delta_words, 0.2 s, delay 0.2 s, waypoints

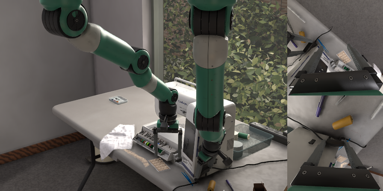R 225 824 1400, -7 89 46, -77 24 -58, 62. L 81 748 1405, 0 100 0, -99 0 13, 80. Base. Camera 1625, -1 34 94, 100 2 0

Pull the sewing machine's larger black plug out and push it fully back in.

R left 3 down 27 away 2 tipaway 0 close 10 L right 0 B500500500
